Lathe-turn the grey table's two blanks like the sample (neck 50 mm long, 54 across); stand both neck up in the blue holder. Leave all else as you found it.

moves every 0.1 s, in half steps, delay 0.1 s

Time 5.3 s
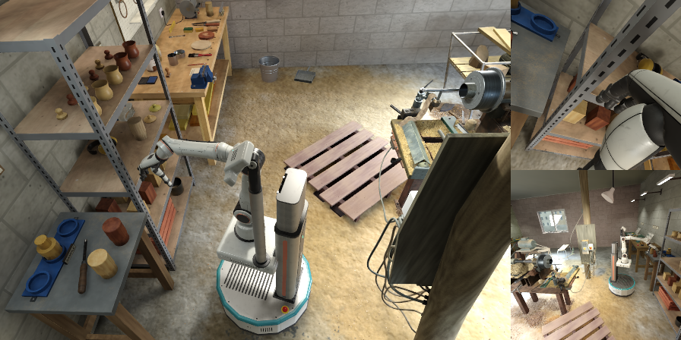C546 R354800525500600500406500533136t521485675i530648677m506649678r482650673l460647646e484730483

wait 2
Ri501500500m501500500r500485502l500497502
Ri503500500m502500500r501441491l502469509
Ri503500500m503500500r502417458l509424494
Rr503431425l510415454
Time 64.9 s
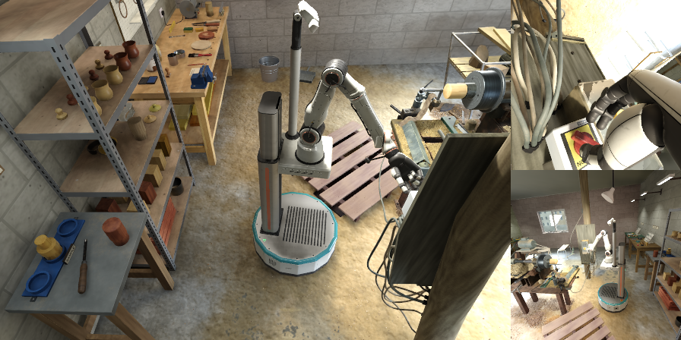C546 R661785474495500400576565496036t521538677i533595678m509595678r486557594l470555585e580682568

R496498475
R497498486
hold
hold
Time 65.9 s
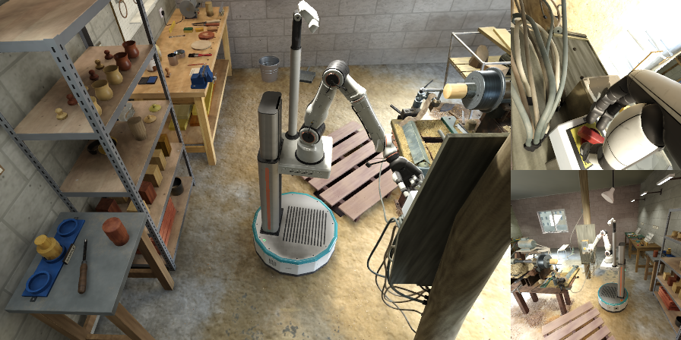C546 R660785470495500400576564496027t521543677i533591678m508591678r486557594l470555585e580682567

Rt500505500i500495500m500495500
Rt500505500i500495500m500495500
Rt500505500i500495500m500495500
R500498500500500496500t500505500i500495500m500495500
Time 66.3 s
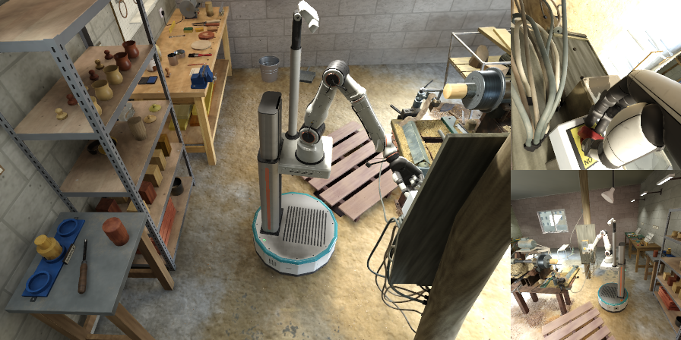C546 R660785470495500400576564496015t521549677i533585678m508585678r486557594l470555585e580682567

R500500500500500482500t500501500i500494500m500495500
R500502500499500471500i500494500m501500500
R502502499498500465500t501508498i500498499m500497499r500500499
R502502499497500463500t503520494i499495497m500492496r500500496l501501497
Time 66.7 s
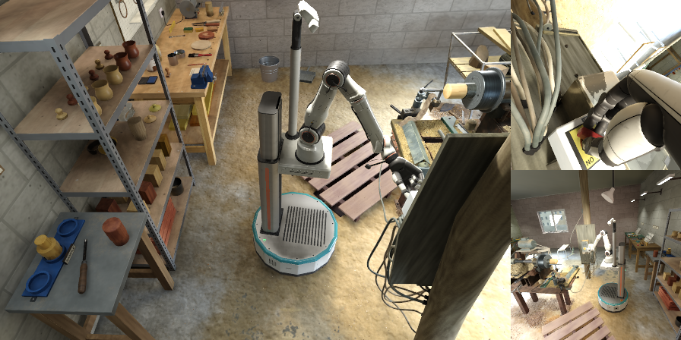C546 R661785470495500400585552496012t520548677i534579679m509583679r486557594l470555585e582682566

R502502499497500463500t504531489i498492496m499487494l501501496
R504502500497500463500t506532488i498490496m499485493r500500496
R506502499497500463500r500500496l501501496
R508502498497500463500t509532488i499494497m498484492r500500496
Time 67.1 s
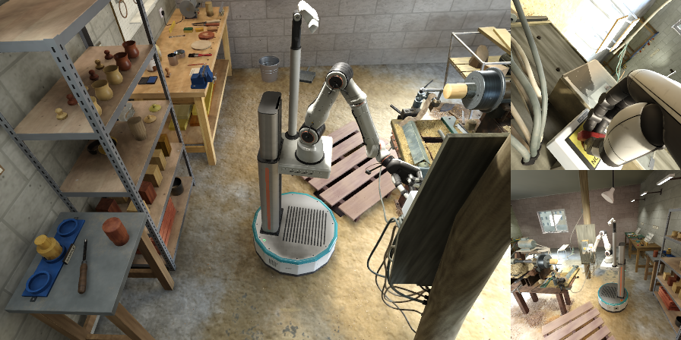C546 R661785470494501400596526495009t517549677i533575676m510584679r486557589l470556581e586684563

R508500498497500463500t511532488i499495498r500501496l500501497
R509500500496500462500t513533488i499497499m498483492r500501496l500501497
R511498499496500462500
R511498499495500460500t515533488i499498499m498482492r500501496l500501497
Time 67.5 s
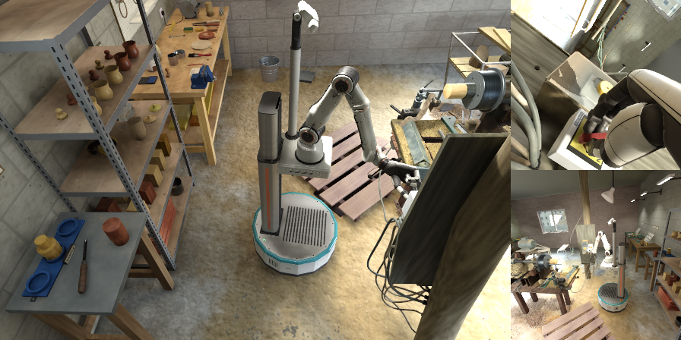C546 R662786470494501400600499494009t514549677i532573675m509585679r486558584l470558576e594687558

R511498499493500461500
R508498498494500462500i499494498r499501497l500501497
R506496499497500463500
R506496499496502462500t511532488r499502498
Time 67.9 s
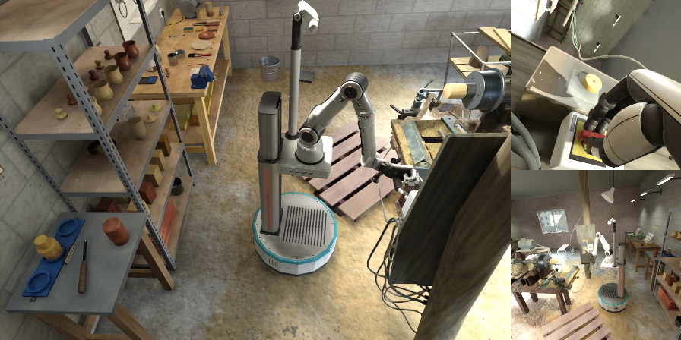C546 R663786470495501400596471495009t519550677i533576676m508583678r486559581l469559573e602693553

R506496499494502462500
R506496499494502462500
R506496499494502462500
R506496499494502462500
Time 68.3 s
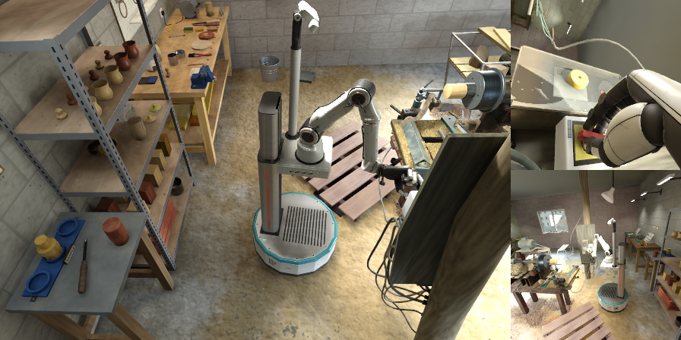C546 R664785470495502400586449495009t519549677i533576676m508583678r485560579l469559572e609698550

R506496499494502462500
R506496499495502464500
R504498498498502479500t509532488i498490496m500487493r500501500
R502500499
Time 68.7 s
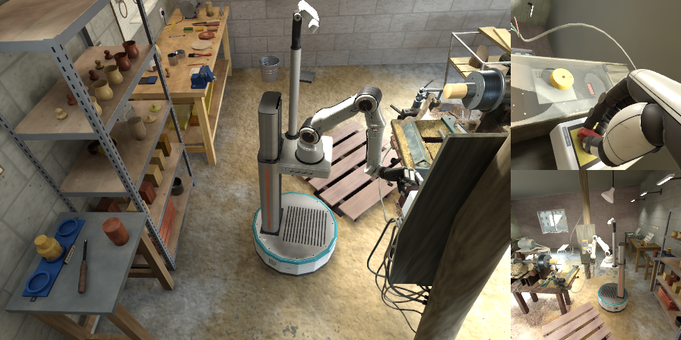C546 R665785470496501400568426496008t521550677i533578677m508581678r485560579l469559572e617705548

R502500499497502499500
hold
hold
R500500500500500500500
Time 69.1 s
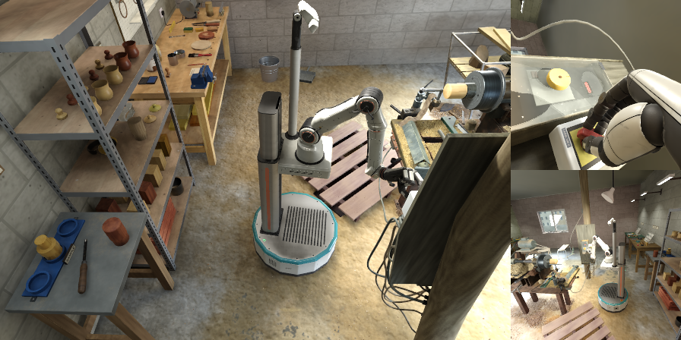C546 R665784470495500400567426497008t521550677i534578677m509582678r486561580l469559572e618705548

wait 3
Rt508527490i498492497m499488494
Rt503512497i499497499m499495498
Rt500499500i500501500m500501500
Rt500499500
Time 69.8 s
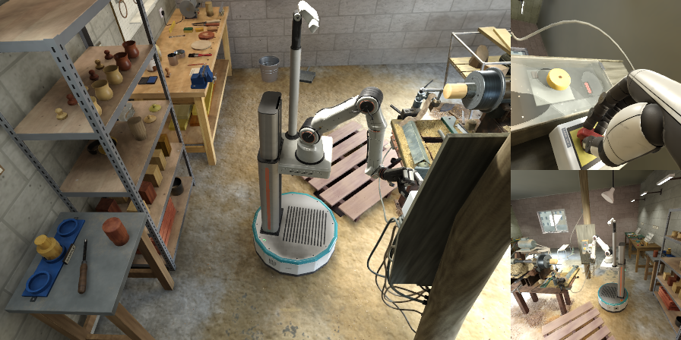C546 R665785470496501400567426497010t521549677i533579677m509583678r486561580l469559572e618705548

Rt501499500i500502500m500502500
Rt501499500i500502500m500502500
Rt501496500i500505500m500504500r500500501l500500501
Rt501491499i500511501m500509500r501497504l499499502
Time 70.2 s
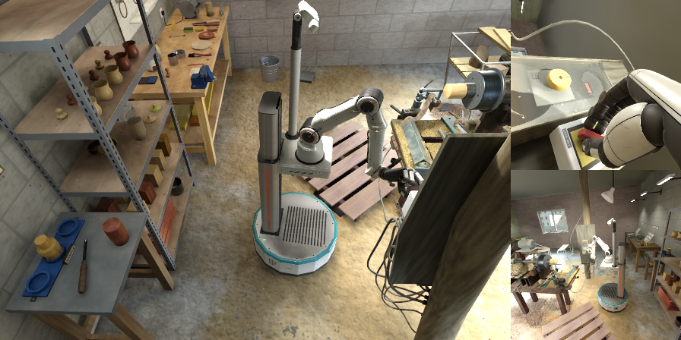C546 R665785469496500400567426497016t521546677i534582677m509585678r486561580l469559572e618706548

Rt501487499i500516501m500514500r501497509l500497507
Rt500485500i500518501m500516500r500500506l500498504
Rt500484500i500518500m500517500r499499504l502498507
Ri500513500r499500503l502499506
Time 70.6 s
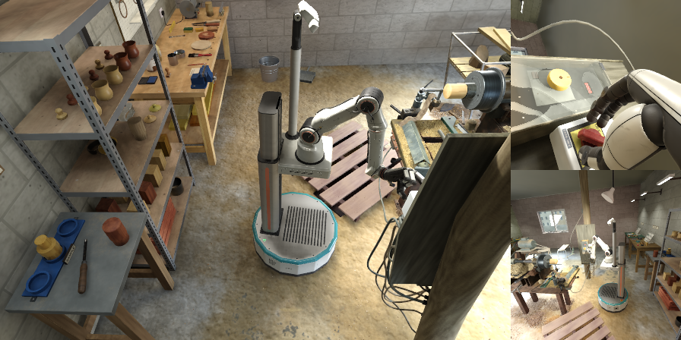C546 R665785469495500400567426497053t521529677i534603678m509604678r486559587l469557579e618706548

hold
Rr500500503
Rr500500503l500500501
Rl500500501
